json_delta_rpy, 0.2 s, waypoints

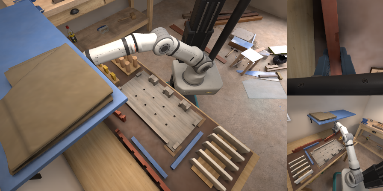R 294 -666 54, 6 -6 -100, -77 63 -9, 18. Base. Camera 671 -381 683, -49 0 -87, 2 100 -1

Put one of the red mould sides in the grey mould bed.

{"arm": {"position": {"x": -4.9, "y": 5.1, "z": 10.0}, "rotation": {"roll": -5.5, "pitch": -6.7, "yaw": 0.3}, "grip": 0.00}, "base": {"forward": -1.2, "left": -0.1, "turn_left": 0.0}}
